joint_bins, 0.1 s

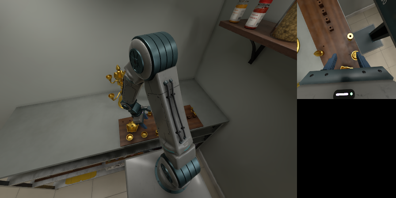R joints -16 25 8 134 -31 42 -20, 361 61 134, -12 -37 -92, -95 32 0, 62. Torso joints 603. Base. Camera 0 131 783, 65 -16 -75, -24 -97 0

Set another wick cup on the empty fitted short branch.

123 136 126 132 131 117 145 144 128 128 128 128
